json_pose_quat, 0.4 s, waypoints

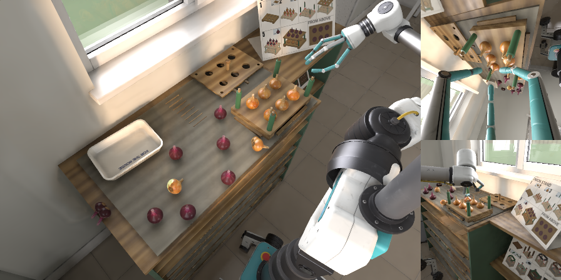R 300 -630 211, 57 50 -65, -64 77 3, 49, tips 0 -31 199, 27 16 200, -26 15 200. Base. Camera 136 308 969, 32 -46 -83, -83 -56 -1
{"arm": {"position": [0.300, -0.630, 0.211], "rotation": [0.389, -0.303, 0.857, 0.153], "gripper": 0.049, "thumb": [0.000, -0.031, 0.199], "index": [0.027, 0.016, 0.200], "middle": [-0.026, 0.015, 0.200]}, "base": [0.000, 0.000, 0.000]}

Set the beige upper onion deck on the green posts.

{"arm": {"position": [0.458, -0.618, 0.220], "rotation": [0.224, -0.358, 0.903, 0.074], "gripper": 0.048, "middle": [-0.026, 0.015, 0.199]}}
